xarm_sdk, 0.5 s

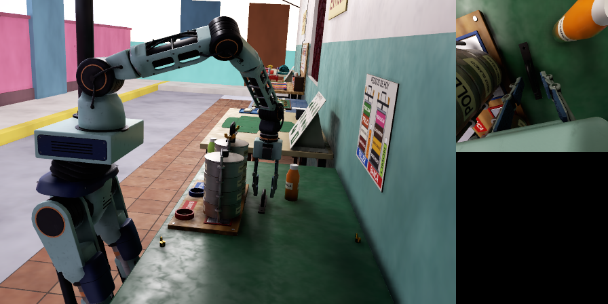R 504 269 54, -1 1 -100, 100 -2 -1, 45. Base. Camera 540 -1150 548, -12 96 -25, 99 13 5
arm.set_servo_cartesian([503.6, 268.9, 54.3, -179.5, -0.3, 89.0])
arm.set_gripper_position(276)
base.move(0.0, 0.0, 0.0)

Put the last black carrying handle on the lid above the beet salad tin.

arm.set_servo_cartesian([503.6, 268.8, 54.6, -179.6, -0.3, 89.0])
arm.set_gripper_position(37)
base.move(0.0, 0.2, 0.0)
